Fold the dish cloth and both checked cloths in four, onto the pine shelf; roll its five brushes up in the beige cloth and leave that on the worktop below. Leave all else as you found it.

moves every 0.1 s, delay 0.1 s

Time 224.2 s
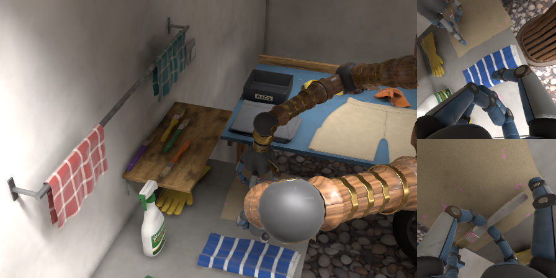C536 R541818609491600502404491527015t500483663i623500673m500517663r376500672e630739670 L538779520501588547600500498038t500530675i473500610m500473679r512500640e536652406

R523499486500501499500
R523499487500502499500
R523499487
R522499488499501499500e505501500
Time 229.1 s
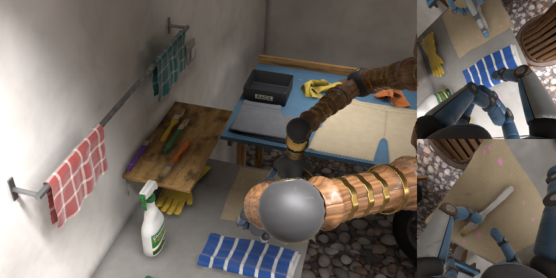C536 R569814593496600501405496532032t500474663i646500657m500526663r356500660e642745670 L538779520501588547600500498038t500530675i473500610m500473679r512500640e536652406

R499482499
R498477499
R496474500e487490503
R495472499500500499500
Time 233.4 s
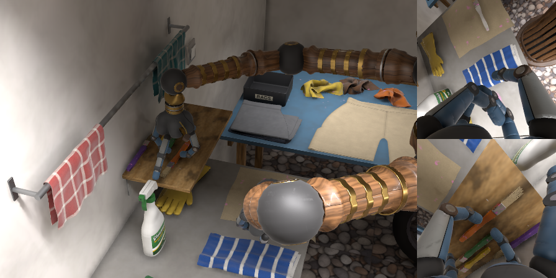C536 R471770596497600501408497538032t500475663i646500657m500526663r356500660e570701636 L537779520501588548600500498038t500530675i473500610m500473679r512500640e536652405

hold
R502500501
R502503501
R502505501
R502505500
R502504500
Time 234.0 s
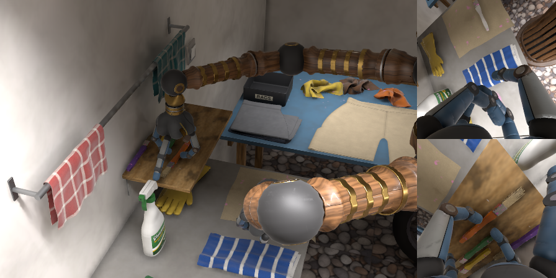C536 R471771597497600501408497538032t500475663i646500657m500526663r356500660e570702636 L537779520501588548600500498038t500530675i473500610m500473679r512500640e536652405

R502504500e498500496
R502505501e498500496
R502505501
R502505501
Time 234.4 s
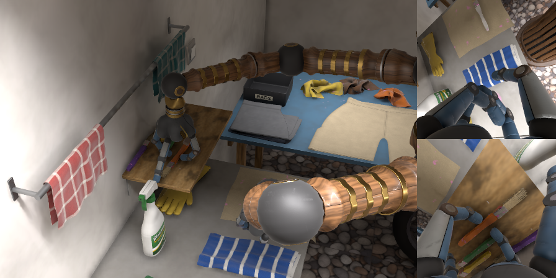C536 R471773596497600501408497538032t500475663i646500657m500526663r356500660e570702636 L537779520501588548600500498038t500530675i473500610m500473679r512500640e536652405

R502505501
R502504500
R502503500
hold
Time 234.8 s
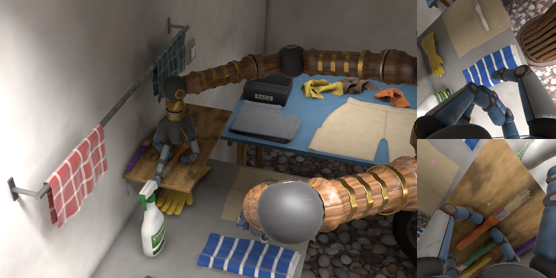C536 R471776597497600501408497538032t500475663i646500657m500526663r356500660e570704636 L537779520501588548600500498038t500530675i473500610m500473679r512500640e536652405

R502499501
hold
Rt500499501
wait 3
Rt500500501m500499500r498500498
Rt500505500m500495500
hold
Rt500505500m500495500r497500497
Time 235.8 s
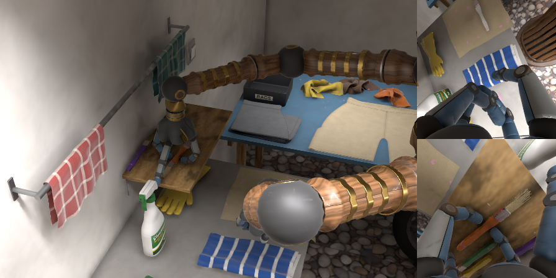C536 R471776596497600501408497538030t500476663i646500657m500525663r357500660e570704636 L537779520501588548600500498038t500530675i473500610m500473679r512500640e536652405

Rt500505500m500495500
Rt500505500m500495500
Rt500505500m500495500
Rt500501500m500499500
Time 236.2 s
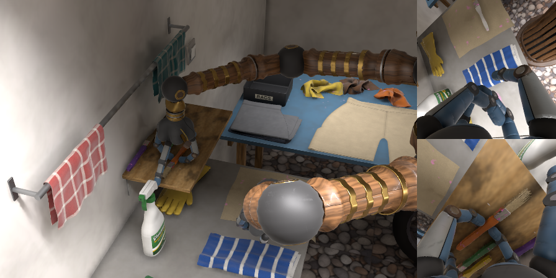C536 R471776596497600501408497538017t500483663i646500657m500519663r358500661e570704636 L537779520501588548600500498038t500530675i473500610m500473679r512500640e536652405

Rt500501498i498500502m500497497r497500497
Rt500503497i495500505m500494495r501500501
Ri492500506r506500505
Ri492500506r508500506
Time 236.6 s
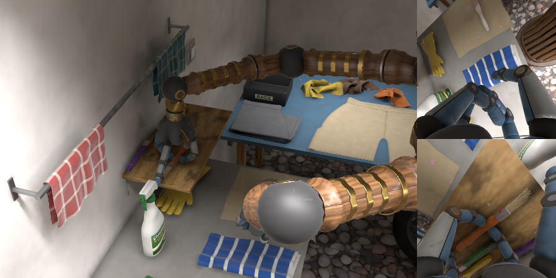C536 R471776596497600501408497538015t500483662i645500659m500518662r359500662e570704636 L537779520501588548600500498038t500530675i473500610m500473679r512500640e536652405

Ri492500506r508500506
Ri492500506r508500506
Ri492500505r508500506
Ri492500505
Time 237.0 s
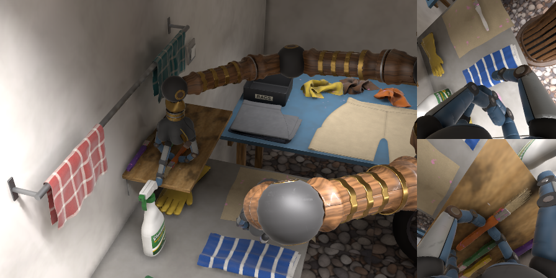C536 R471776597497600502408497538014t500484662i635500666m500518662r364500666e570704636 L538779520501588548600500498038t500530675i473500610m500473679r512500640e536652405

Ri492500505r506500504
hold
Ri492500505
hold
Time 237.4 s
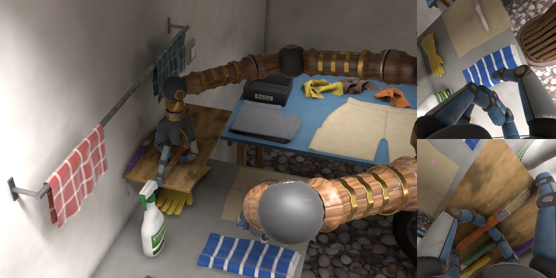C536 R471776596497600502408497538014t500484662i632500668m500518662r368500669e570704636 L538779520501588548600500498038t500530675i473500610m500473679r512500640e536652405

hold
R502500501
R502497501
R502495502i492500505m500495497r502500501
R502493502i492500505
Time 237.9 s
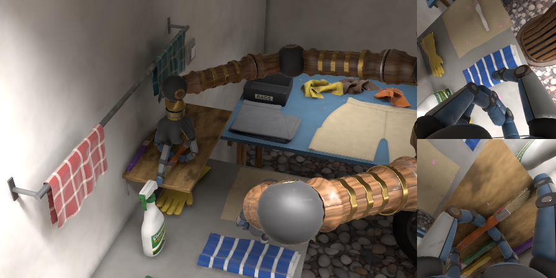C536 R471775596497600502408497538014t500484662i629500670m500518662r372500671e570703636 L537779520501588548600500498038t500530675i473500610m500473679r512500640e536652405

R502492501i491500505
R501491500i492500504
R502491500
R502491500i495500502
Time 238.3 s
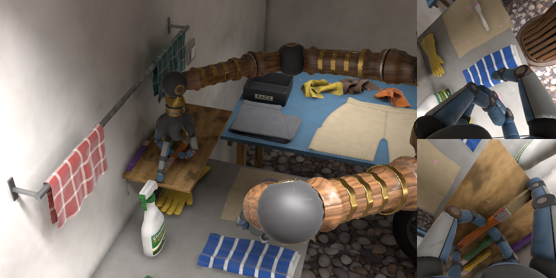C536 R471771596497600501408497538014t500484662i621500675m500518662r376500674e570702636 L537779520501588548600500498038t500530675i473500610m500473679r512500640e536652405

R502492501
R501493501
hold
hold
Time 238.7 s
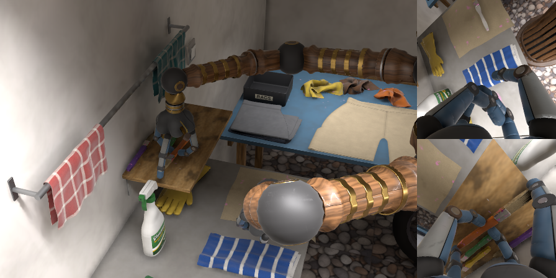C536 R471769596497600501408497538014t500484662i619500675m500518662r376500674e570701637 L537779520501588548600500498038t500530675i473500610m500473679r512500640e536652405

hold
R509495500
R517492500
R521490500
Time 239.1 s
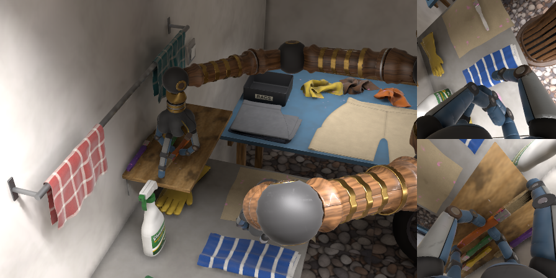C536 R473768596497600501408497538014t500484662i619500675m500518662r376500674e571701638 L537779520501588548600500498038t500530675i473500610m500473679r512500640e536652405

R523490500e510498514
R525491500e511498515
R527492500e512501515
R530496500e514505516
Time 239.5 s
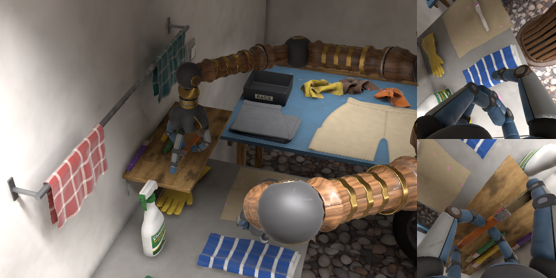C536 R483764596496600501408496538014t500484662i619500675m500518662r376500674e576700646 L538779520501588548600500498038t500530675i473500610m500473679r512500640e536652405

R532499502e516507517
R536502503499499499500e517507518
R538503503499498499500
R541505504499498499500
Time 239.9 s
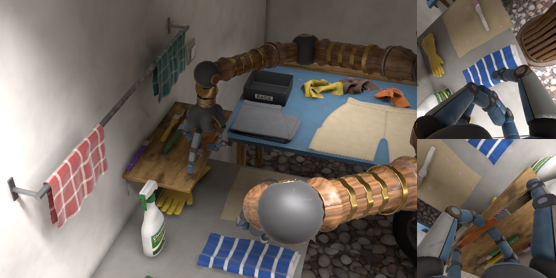C536 R498764596496600501407496537014t500484662i619500675m500518662r376500674e584703655 L537779520501588548600500498038t500530675i473500610m500473679r512500640e536652405

R542506505500498498500
R542507505500498498500e522509517
R541509505499498498500e523507517
R540511504499498498500
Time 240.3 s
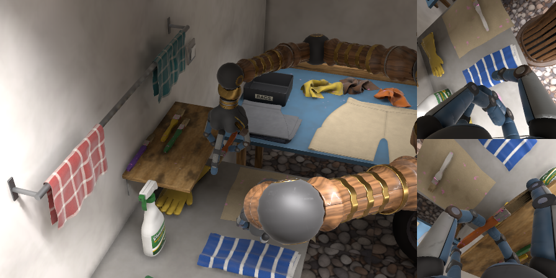C536 R516767598496600501406496534014t500484662i619500675m500518662r376500674e595707664 L538779520501588548600500498038t500530675i473500610m500473679r512500640e536652405

R538512503
R536516503
R535522503
R533526503e523516508
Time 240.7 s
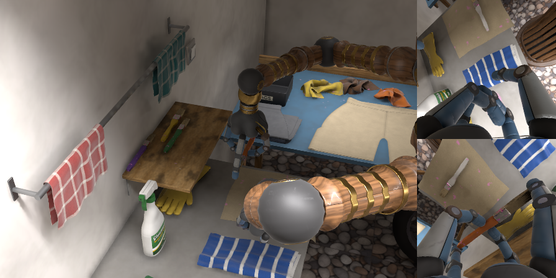C536 R532773599497600500406497533014t500484662i619500675m500517662r376500674e607713670 L538779520501588548600500498038t500530675i473500610m500473679r512500640e536652406

R532530502e523516507
R530532502
R527533501
R524532500
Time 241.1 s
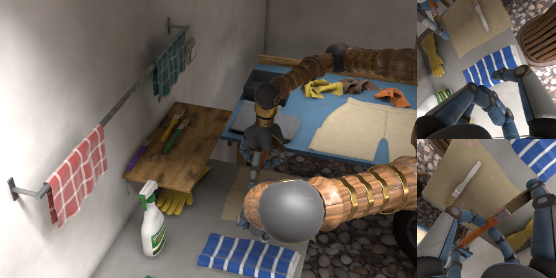C536 R545787600498600500406498533014t500484662i619500675m500517662r376500674e618721674 L538779520501588547600500498038t500530675i473500610m500473679r512500640e536652406

R521531499
R518529498e513512500
R516527498
R514525498
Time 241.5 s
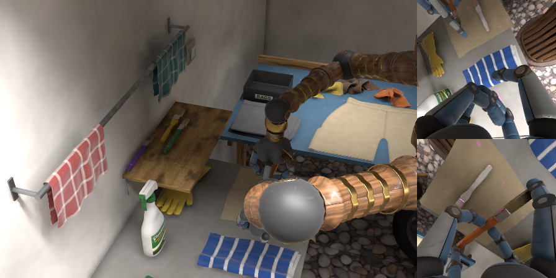C536 R554801599498600500406498533014t500484662i619500675m500517662r376500674e627729674 L538779520501588547600500498038t500530675i473500610m500473679r512500640e536652406

R512525498
R510523499t500504497i496500502m501496498
R508521499
R507519498
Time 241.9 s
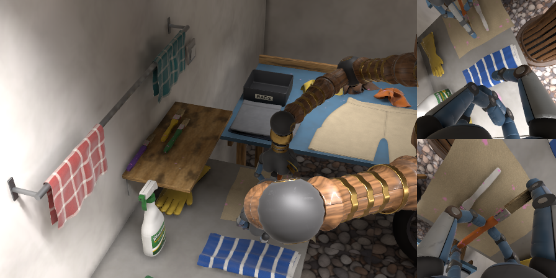C536 R558811599498600500406498533014t500484662i619500675m500518662r376500674e632734673 L538779520501588547600500498038t500530675i473500610m500473679r512500640e535652406

R505516498
R504509499t500503498i497500501m500496498
Ri501500500m500497498r493500495
Ri503500499r492500495
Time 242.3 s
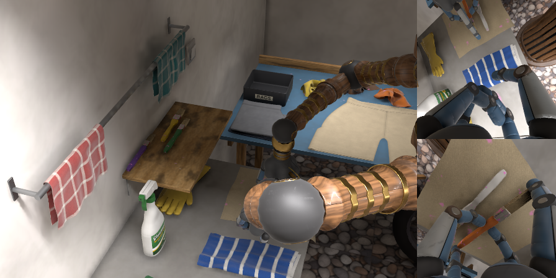C536 R560818598498600500406498533014t500484662i619500675m500518663r376500674e634738672 L538779520501588547600500498038t500530675i473500610m500473679r512500640e535652406

Ri504500498r491500494
Ri503500498
hold
hold
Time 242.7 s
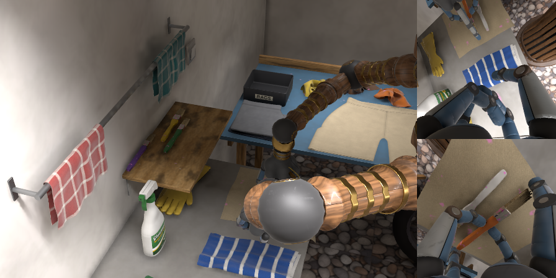C536 R560818598498600500406498533015t500484662i623500673m500518663r370500671e634738672 L538779520501588547600500498038t500530675i473500610m500473679r512500640e535652406

R500499499e495497500
Rm500496498
Ri500500501
Ri499500501m500495497
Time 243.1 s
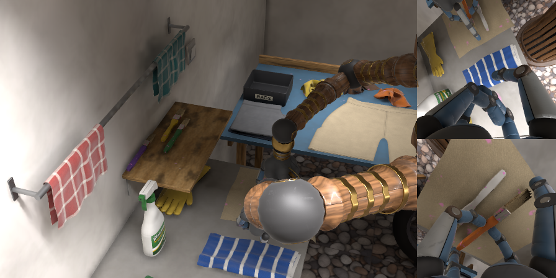C536 R560818598498600500406498533015t500484662i624500673m500518663r370500671e633737672 L538779520501588547600500498038t500530675i473500610m500473679r512500640e535652406

Ri498500501r497500498
R501501500i497500501
R501503500i498500501r498500499
R501504500i498500501
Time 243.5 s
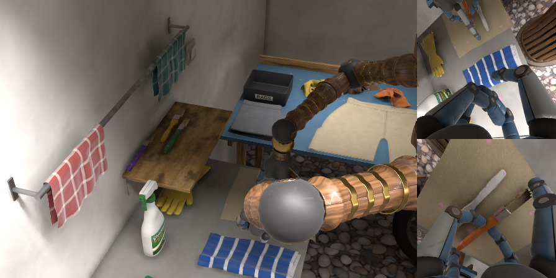C536 R560819598498600500406498533014t500484662i621500674m500518663r369500669e633737672 L538779520501588547600500498038t500530675i473500610m500473679r512500640e535652406

R501505500i498500501m500494497r501500500
R501505500i497500501r501500500
R501505500i497500501r502500501
R502505500i497500501m500494496r506500504
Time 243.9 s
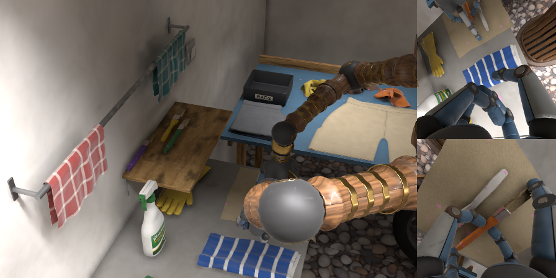C536 R559821598498600500406498533014t500484662i619500675m500518663r370500670e634738671 L538779520501588547600500498038t500530675i473500610m500473679r512500640e535652406

R502505500i498500501r508500505
R501504500
R501502500i498500501r502500501
R501501500r501500501
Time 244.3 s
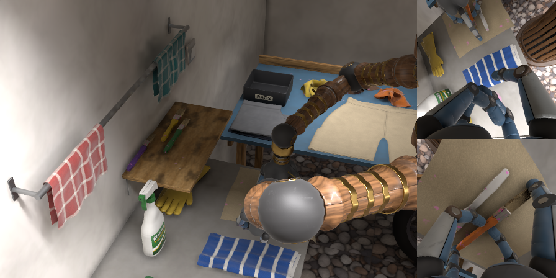C536 R560823598498600500406498533014t500484662i618500675m500518663r376500674e634739671 L538779520501588547600500498038t500530675i473500610m500473679r512500640e535652406

hold
hold
R501499500r499500499
Rr497500498
R501500500
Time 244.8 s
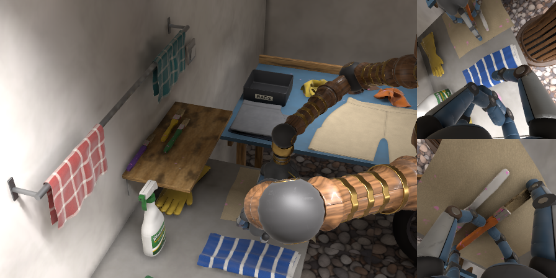C536 R560823598498600500406498533014t500484662i618500676m500518663r375500674e634739671 L538779520501588547600500498038t500530675i473500610m500473679r512500640e535652406

Rr501500500
Rr502500501
Rt500502499i501500500m500496497r499500499
Rt500497499i512500494m500501498r489500493
Rt500492501i518500490m500507500r482500487
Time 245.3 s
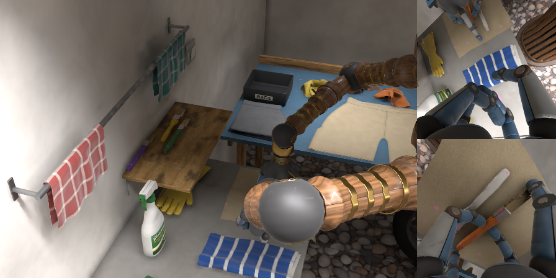C536 R560823598498600500406498533014t500484662i618500675m500518663r375500673e634739671 L538779520501588547600500498038t500530675i473500610m500473679r512500640e535652406

Rt500491500i521500487m500508500r482500487
Rt500493501i516500489m500508501r490500492
Ri512500490m500504501r494500495
Rt500499500
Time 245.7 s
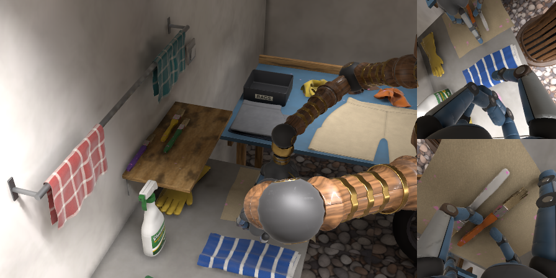C536 R560823598498600500406498533030t500475663i640500663m500524662r356500660e634739671 L538779520501588547600500498038t500530675i473500610m500473679r512500640e535652406

hold
hold
hold
hold
hold
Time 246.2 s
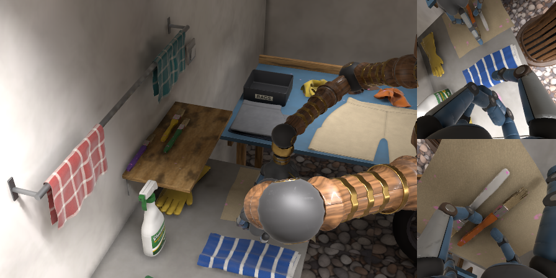C536 R560823598498600500406498533033t500474663i646500657m500526663r354500658e634739671 L538779520501588547600500498038t500530675i473500610m500473679r512500640e535652406

hold
R500490500
R499480500
R500476500
R500478500
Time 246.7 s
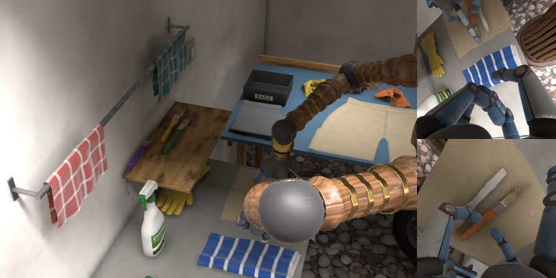C536 R559818598498600500406498533033t500474663i646500657m500526663r354500658e634738672 L538779520501588547600500498038t500530675i473500610m500473679r512500640e535652406

R500487500
R501496500
hold
hold
R500491501t500497500m500503500
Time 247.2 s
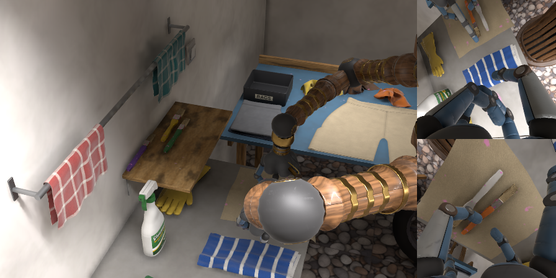C536 R559813598498600500406498533033t500474663i646500657m500526663r354500658e633736672 L538779520501588547600500498038t500530675i473500610m500473679r512500640e535652406

R499481501t500492501m500508501e493489503
R498476502t500489506m500514508
R497474502501499501500t500485514m500512511
R495472503t500489513m500509510
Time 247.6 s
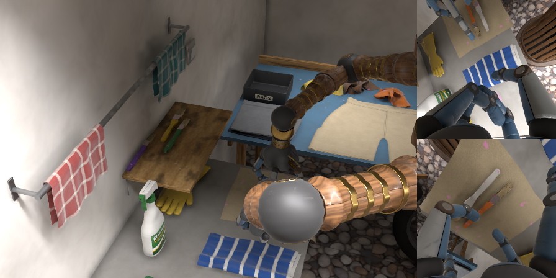C536 R558807599498600500406498533046t500467664i646500657m500533665r354500658e632732674 L538779520501588547600500498038t500530675i473500610m500473679r512500640e535652406

R494470503500500500500m500507508
R492469504t500498503
R490468506t500496502e488482503
R487468506500500501500t500499500e487480503
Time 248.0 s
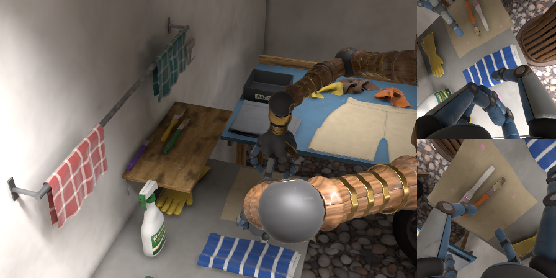C536 R554792601497600501405497532069t500456678i646500657m500545677r354500658e629727676 L538779520501588547600500498038t500530675i473500610m500473679r512500640e535652406

R486468507t500500499
R483467509
R479465510
R475465512501500501500
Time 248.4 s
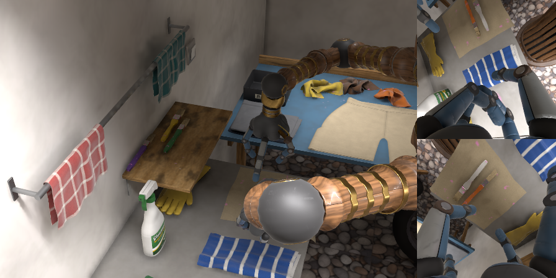C536 R547777604496600500405496532070t500455677i646500657m500545678r354500658e624718677 L538779520501588547600500498038t500530675i473500610m500473679r512500640e535652406

R471465513e480476498
R467468514e479475497
R465473515e479479495
R464481515e480485493
